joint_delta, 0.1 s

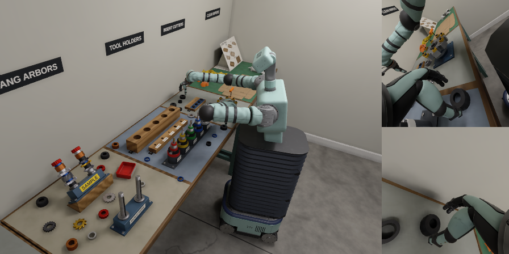R joints 69 52 -41 58 63 -89 88, 693 -428 56, 0 0 -100, 71 -71 0, 62, tips 13 2 105, 20 77 105, 6 77 105. L joints 98 37 -90 133 64 -60 73, 306 -63 57, 0 0 -100, -26 97 0, 61, tips 13 -2 104, 20 -76 105, 6 -76 106. Torso joints 184. Base. Camera 254 1501 1002, 15 -82 -55, -97 -22 6

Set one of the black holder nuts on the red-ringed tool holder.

R500500500499500500500501t500499500i500501500m500500500 L500501499499500502497501t500501500i500500500m500500500 B500500500
